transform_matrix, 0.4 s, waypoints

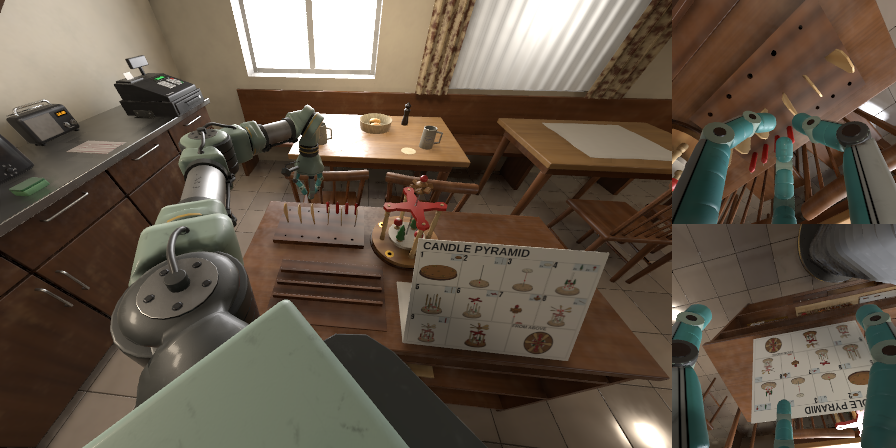R 402 -204 391, 0 0 -100, 0 100 0, 142, tips 0 -82 147, 71 41 147, -71 41 147. L 443 601 191, -5 4 -100, -53 85 6, 20, tips 0 18 146, 15 -9 146, -15 -9 146. Base. Head 48 44. Camera 81 63 668, 48 53 -70, 74 -67 0
right matrix: -1.000 0.000 -0.002 0.402 0.000 1.000 -0.001 -0.204 0.002 -0.001 -1.000 0.391; gripper: 0.142; thumb: 0.000 -0.082 0.147; index: 0.071 0.041 0.147; middle: -0.071 0.041 0.147
left matrix: -0.846 -0.530 -0.051 0.443 -0.532 0.846 0.040 0.601 0.021 0.061 -0.998 0.191; gripper: 0.020; thumb: 0.000 0.018 0.146; index: 0.015 -0.009 0.146; middle: -0.015 -0.009 0.146
base: 0.000 0.000 0.000
head: 0.834 0.775

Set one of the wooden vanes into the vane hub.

right matrix: -1.000 0.000 -0.003 0.402 0.000 1.000 0.001 -0.204 0.003 0.001 -1.000 0.391
left matrix: -0.732 -0.678 -0.067 0.388 -0.682 0.729 0.061 0.683 0.008 0.090 -0.996 0.134; index: 0.015 -0.009 0.147
